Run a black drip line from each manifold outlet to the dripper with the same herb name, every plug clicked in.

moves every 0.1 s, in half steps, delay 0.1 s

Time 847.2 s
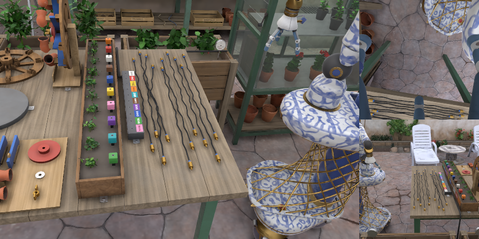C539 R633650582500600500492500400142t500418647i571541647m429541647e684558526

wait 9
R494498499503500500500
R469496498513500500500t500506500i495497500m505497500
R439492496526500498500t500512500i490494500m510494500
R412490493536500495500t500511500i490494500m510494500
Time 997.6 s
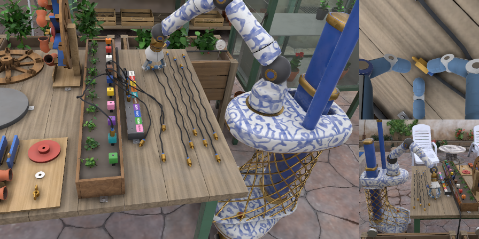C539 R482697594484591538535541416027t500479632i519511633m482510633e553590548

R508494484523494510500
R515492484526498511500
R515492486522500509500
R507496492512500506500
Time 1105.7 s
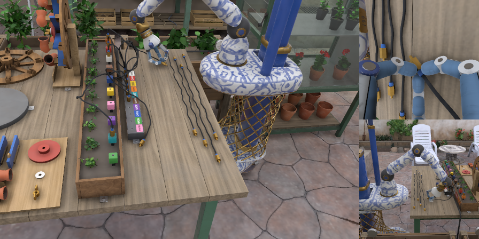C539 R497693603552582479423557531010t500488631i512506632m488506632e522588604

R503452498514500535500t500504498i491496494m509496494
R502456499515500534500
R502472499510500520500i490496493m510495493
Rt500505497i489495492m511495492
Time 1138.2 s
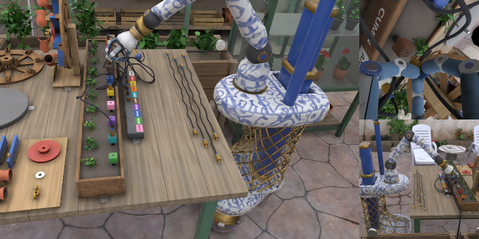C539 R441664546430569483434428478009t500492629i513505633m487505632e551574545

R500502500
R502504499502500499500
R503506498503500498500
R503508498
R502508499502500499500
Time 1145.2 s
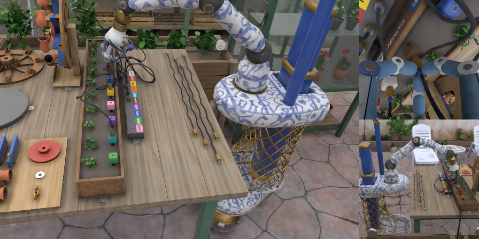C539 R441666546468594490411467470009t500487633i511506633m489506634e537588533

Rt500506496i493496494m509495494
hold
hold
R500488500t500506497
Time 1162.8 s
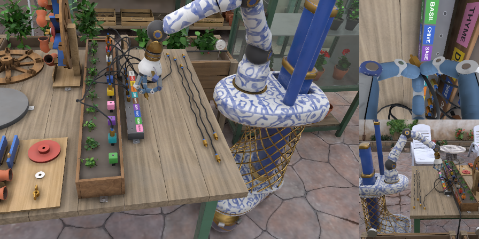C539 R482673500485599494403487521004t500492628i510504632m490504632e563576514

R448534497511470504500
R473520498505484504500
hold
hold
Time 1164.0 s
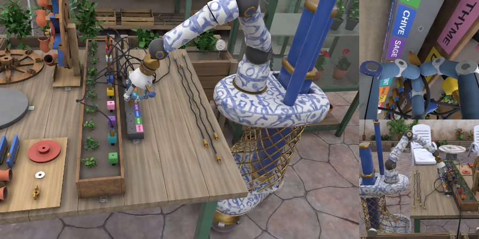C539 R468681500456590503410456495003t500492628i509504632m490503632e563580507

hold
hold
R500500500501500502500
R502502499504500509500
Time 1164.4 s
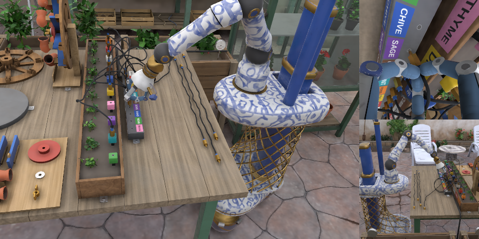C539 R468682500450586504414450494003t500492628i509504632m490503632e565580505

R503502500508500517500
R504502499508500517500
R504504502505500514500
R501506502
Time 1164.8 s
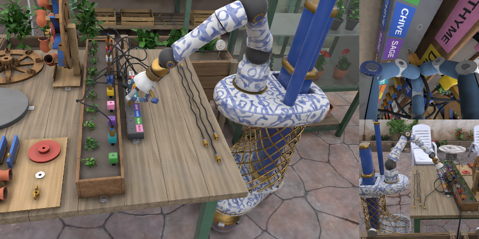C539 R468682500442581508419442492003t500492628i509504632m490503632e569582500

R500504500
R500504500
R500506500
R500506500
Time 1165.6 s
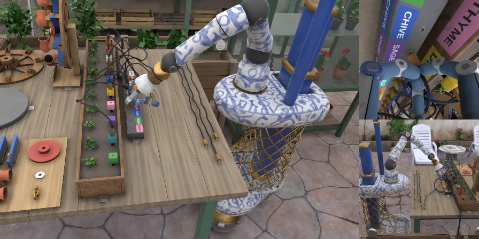C539 R468684501439579508421440491003t500493628i509505632m489504632e569584498

hold
hold
hold
hold
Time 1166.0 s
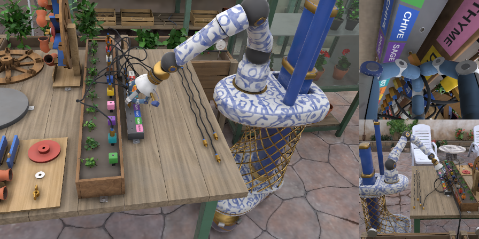C539 R468684500439579508421440491003t500493628i509504632m490504632e570584498

R501506502
R501514502t500507497i484492487m517493487
R500520500t500510494i481490482m521491482
R500522500i480489482m521490481
R500526500m522489481
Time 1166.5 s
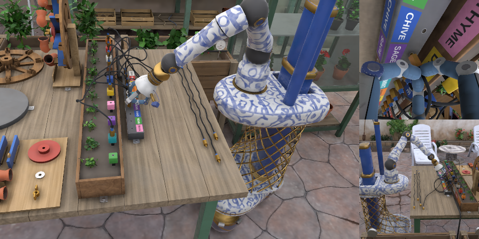C539 R468685501439579508421439491003t500495628i509506632m489505633e569584498

R500532500t500507496
R500532500
R501534502t500505498
R500532503
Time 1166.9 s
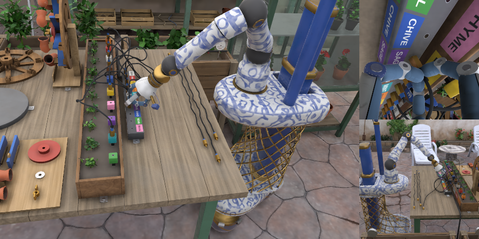C539 R468687500438578508421439491001t500499625i509507631m490505632e568585497

hold
hold
hold
R500514503t500501501i482487486m519489484
R501500502t500493505i492493494m509495493
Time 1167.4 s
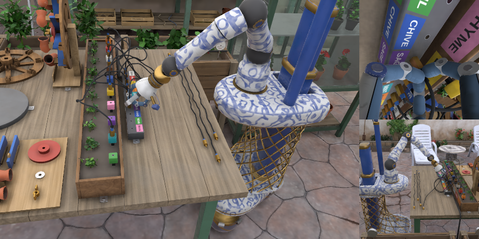C539 R469688500438578508422439491001t500499624i509508631m490506632e568585497

R501494502t500483508i504500500m497502499
R501492502t500482507i509504501m492506500
R506488501t500485505i510505501m491507501
R510484500t500494502i506504502
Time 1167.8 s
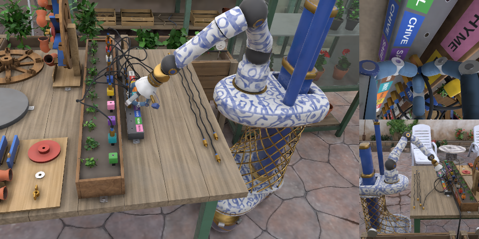C539 R469687500439579508420440491014t500485631i513507631m488507631e569585498

R518480501m495503501
R526476501i500500501m497502501
R534466499i500499500
R541458502499502498500m500501500
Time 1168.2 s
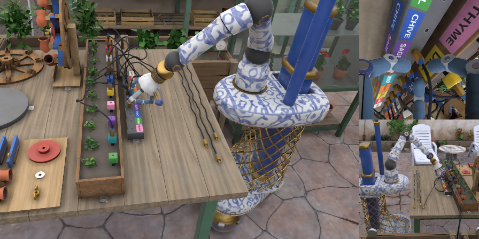C539 R473682500439579508421440491028t500479633i519511633m480511633e574581499

R554452499488510494500m502499500
R568454494476518488500
R580472480468530477500
R587496462462540466500
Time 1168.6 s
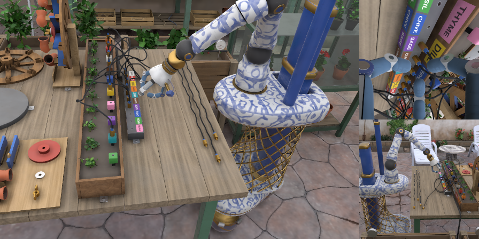C539 R485672500443582505418443502028t500479633i519510633m481511633e585573505

R585512454461544462500
R584520452462546459500
R584522449460546457500
R584522449459546458500
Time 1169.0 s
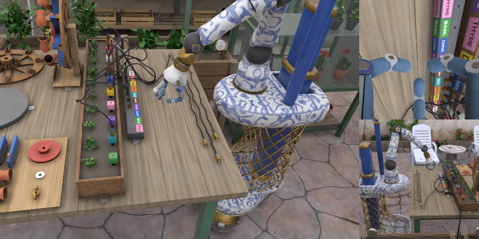C539 R504674491468594494413473542027t500479633i519510633m481511633e590569511

R584524452459546458500
R584524452459546458500e490492520
R586524451459546458500
R586526451460546460500
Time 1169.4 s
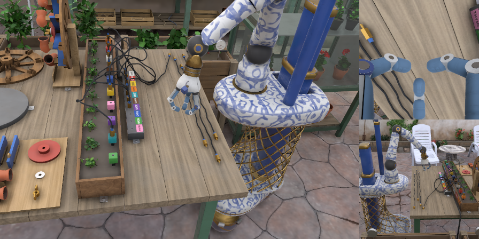C539 R524679480492596472432515571027t500479633i519510633m481511633e589567516

R578536454463544458500
R568546457465542456500
R542556466474534462500e460536443
R517556480484522472500e456546435
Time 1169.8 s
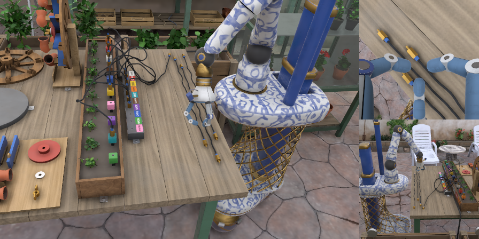C539 R542686469507585448468551580027t500479633i519510633m481511633e584568515

R504536489491510484500e469532458
hold
hold
hold
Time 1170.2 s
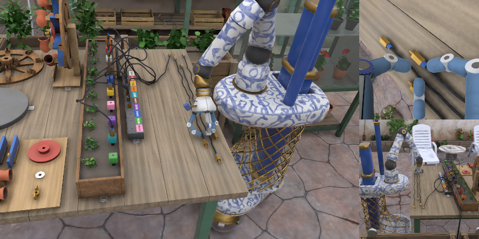C539 R544694466512580441484560578027t500479633i519510633m481511633e578574506

hold
hold
R504502485517502502500
R507504472531504504500
R504508472530504507500
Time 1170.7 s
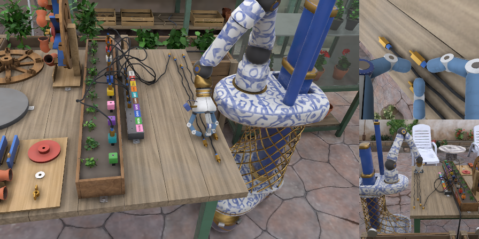C539 R544694465512583445484556581027t500479633i519510633m481511633e580574506

R496514478522506506500
R478512487512514503500
R460504493506524501500
R452500496500528500500
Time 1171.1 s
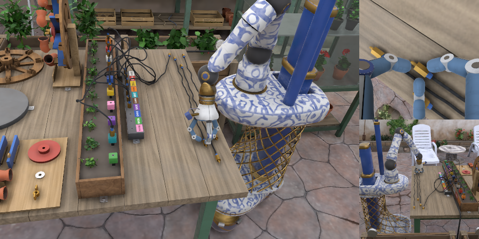C539 R543697461506591460488541590027t500479633i519510633m481511633e586575502

R456500498496526501500
R476496508486514501500e485500506
R500494520476504501500
R510494523473502500500
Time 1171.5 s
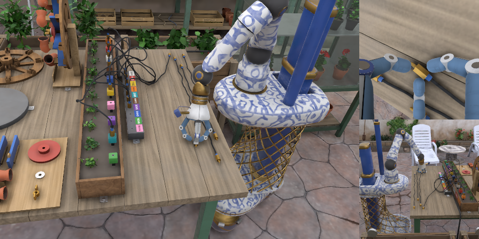C539 R534697460499590455503545589027t500479633i519510633m481511633e583576501

R509494518477502502500
R504496509487500502500
hold
hold
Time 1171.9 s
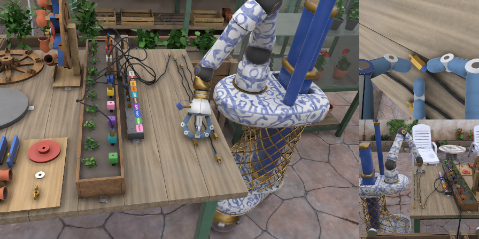C539 R536695464497581441503559581027t500479633i519510633m481511633e580575504

hold
hold
R501508494500498500500
R502516489500496500500
R502518489
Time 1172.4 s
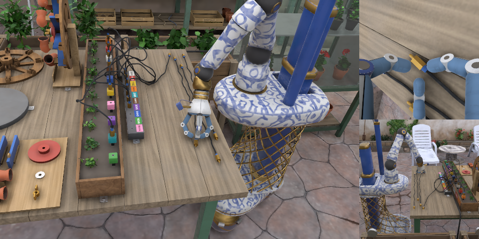C539 R536696463498581441503559581027t500479633i519510633m481511633e579576504

R500514493
R500508497
hold
Ri499501500
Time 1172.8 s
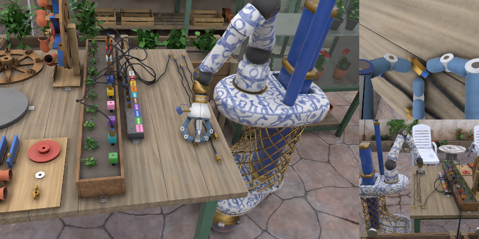C539 R536699462499581442502558581026t500479633i519509633m482509632e578578501

hold
Rt500503499i497500500m503500500
Rt500505499i495498500m504499500
R499500498t500505500m504499500
Rt500504500i495498500m504499500
Rt500504500i495498500m504499500
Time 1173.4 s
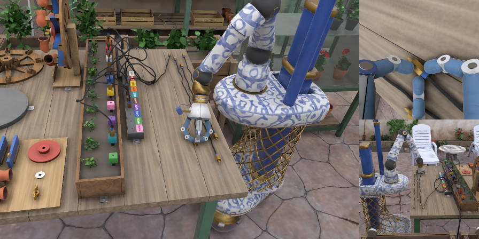C539 R536699461499581442502558581018t500484633i515508633m485508632e578578501

Rt500504500i495498500m504498500
R502502499t500500499i497499498m502499499
Rt500501498i495498496m505498497
R502502499
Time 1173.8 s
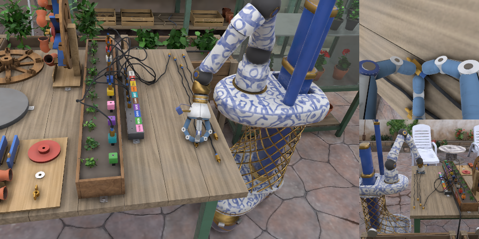C539 R536699461499581441502559581013t500486632i512506633m486507633e578578501

R500494500
R500484500m504499497
R500476500t500503500i495498497m505498497
R500472500502500499500t500503499i494497496m506497496
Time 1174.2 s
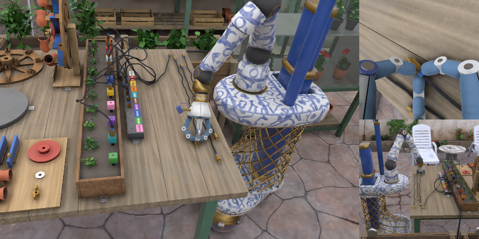C539 R536696461499581441502559581011t500486631i511506632m488506632e579577502

R500464497516500498500t500503499i493497496
R499456496530500497500t500503498i493497495m507497495e545472526
R499452496537500500500i492496495m508496495e553482510
R498454494537500500500t500504498i491496494m509496494
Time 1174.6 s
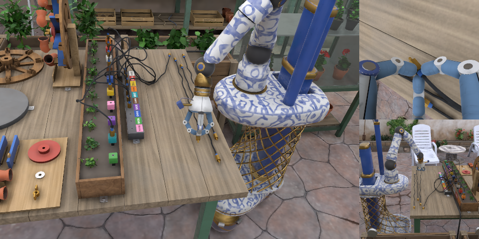C539 R536688461500589454502546589010t500488631i511506632m488506632e584572508

R498470497523500500500m509495493
R497490500508500501500t500504498i490495493m510495493
R498500501503500500500t500504498i490495492
Rm510495492
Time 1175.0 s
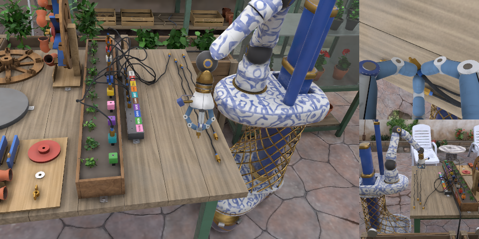C539 R536684461500594467502533594010t500488631i511506632m488506632e591570508

hold
R495498504501498502500
R475486516505480506500
R452474533511460514500
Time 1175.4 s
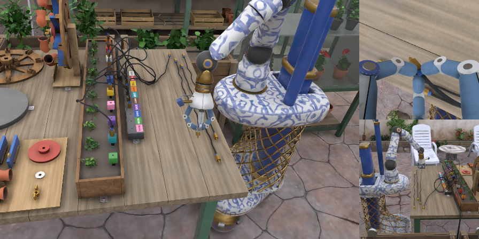C539 R535683462499595468499532595010t500488631i511506632m488506632e591571507

R429464548516442521500
R414458559519430526500
R408456564522424526500
R405458564522422526500
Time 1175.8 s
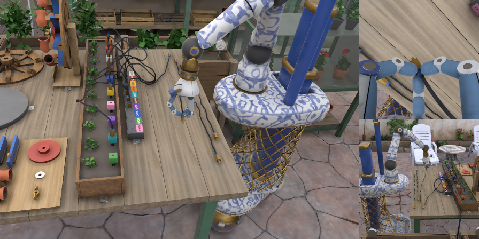C539 R518675473495598478452517586009t500488631i511505632m488506632e586570510

R403470560524422525500
R399484556525422524500e454518492
R398504547526426521500e444530482
R401522534525432516500e436538478
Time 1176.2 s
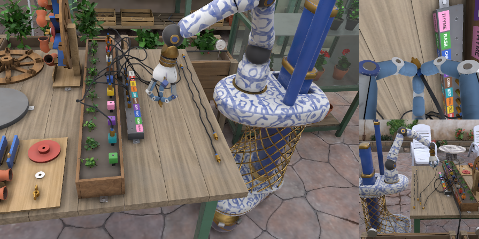C539 R496670486487599490411492544009t500488631i511505632m488506632e577572511

R412536519521444512500e436542478
R425540506516458508500t500504498i489496493m511495492e443544480
R440538500510468507500e452540483
R453534498508476507500t500506496i489495493m511495493
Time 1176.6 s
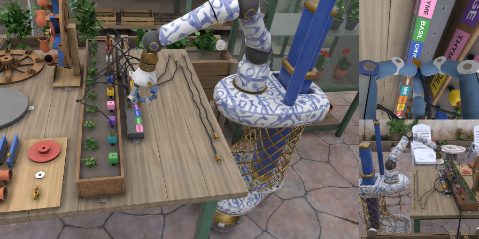C539 R477677490482598498402482505009t500488631i511505632m488506632e563581506

R475520496505488504500
R493506498
hold
R502498499498500501500
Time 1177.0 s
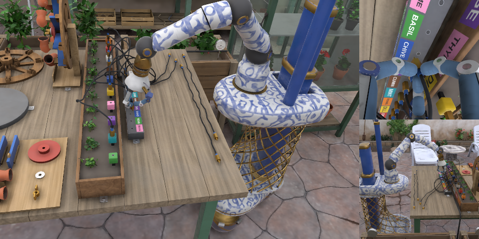C539 R472681490480598500402480496009t500488631i511505632m488506632e557586504

hold
hold
R498504501499492508500
R496510501495484516500
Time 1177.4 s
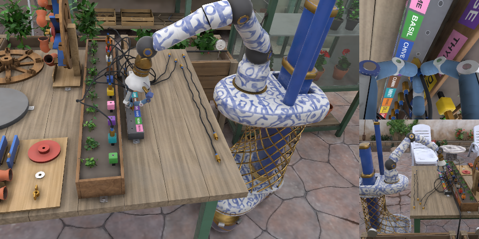C539 R472681490479598499402479495009t500488631i511505632m488506632e558586504

R496510501494482519500
R497510500495484516500
R498504501497490510500
hold
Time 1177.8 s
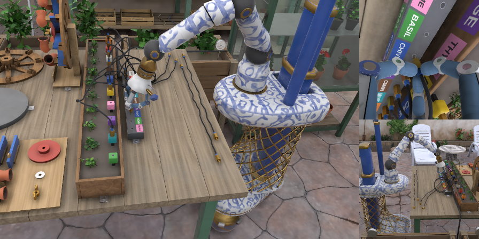C539 R471683489468594492407467485009t500488631i511505632m488506632e559582507

R500500500
hold
hold
hold
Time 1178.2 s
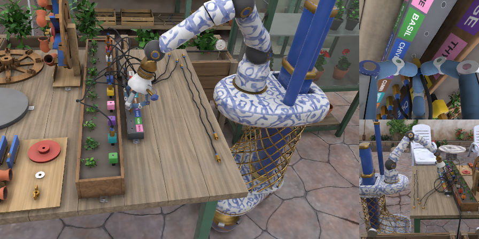C539 R471683489467594491407466484009t500488631i511505632m488506632e559582508

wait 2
R500500500
R500504497
R500506497
R500506500
hold
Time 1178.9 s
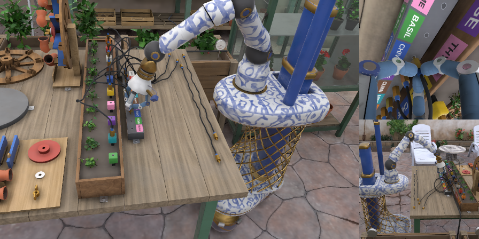C539 R471684489467594491407466484009t500488631i511505632m488506632e559582508

R500504500
R500506500
R500506500
R500508500
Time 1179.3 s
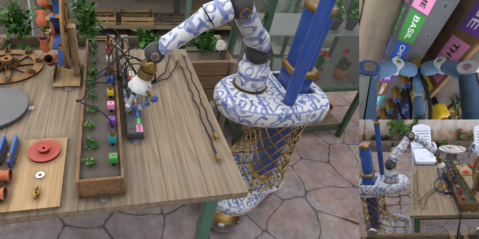C539 R471685489467594491407466484009t500488631i511505632m488506632e559582508

R500500500
hold
hold
hold
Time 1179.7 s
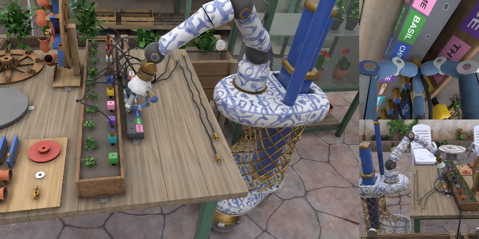C539 R471685489467594491407466484009t500489630i511506633m488506632e559582508

hold
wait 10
R500506500t500508495i486492488m514493489
R501514502t500515489i477487478m523488479
R501520502t500521483i471484467m529484468
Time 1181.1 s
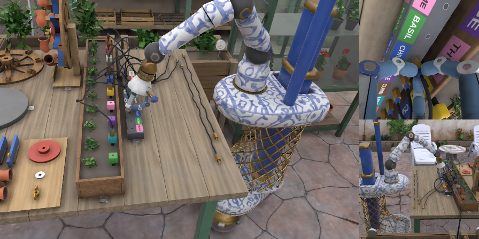C539 R471685489467594491407466484009t500489630i511506633m488506632e558583508

R500522500i471484466m529484467
R500526500i470483466
R500532500t500520483m530483467
R501530502
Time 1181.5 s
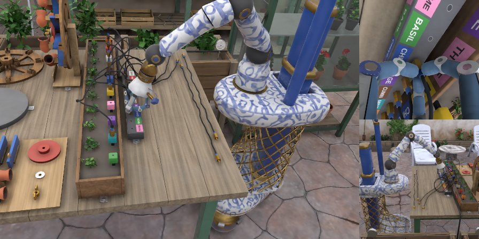C539 R471688489466594491408465484009t500490630i511506632m487507632e558583507

R501536502
R501538502
hold
hold
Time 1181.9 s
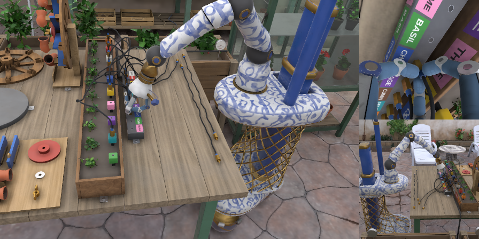C539 R471688489465593491408464484009t500491629i511507632m487508632e557583507

R500518500t500519485i470482467m530482468
R500500500t500512491i476486478m524486478
R500494500t500499499i492495493m509494493
R501490502t500489503i505503499m496502499
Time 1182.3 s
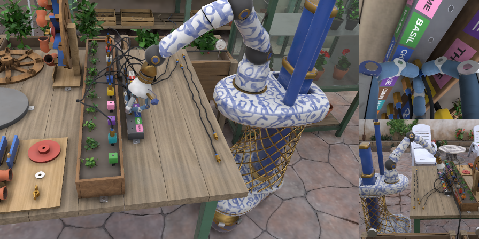C539 R471688489467594492407466484009t500490630i511506633m488507633e558583507

R507486502t500488503i508505500m494504500
R512482503t500490503i509506501m492505501
R518480504t500497500i505503501m493504501
R525476504
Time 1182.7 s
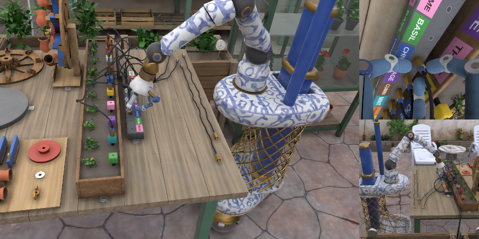C539 R473685489467594491407466484026t500479633i518511632m482510632e559582508

R534466505i499500500
R540458507499502498500
R552452506494508495500
R566454501487518490500m501500501
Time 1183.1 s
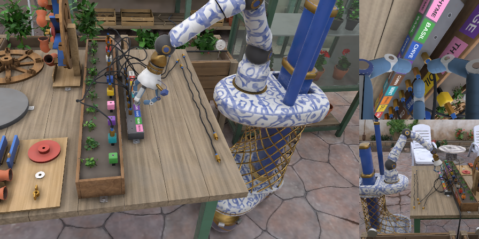C539 R481677491468594490407466486028t500479632i518511632m479512632e567575511

R583472480482532479500m502499500
R594494455477544470500
R599512438476552465500m502499500
R601520432474554462500
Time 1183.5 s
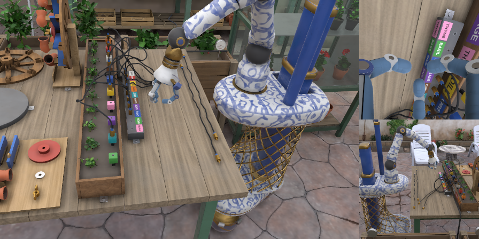C539 R500672485480597484403483515027t500479632i518511632m481511633e577569517

R601522432474554462500e520500490
R601524432476554461500
R603524430473554460500
R601524432473554460500
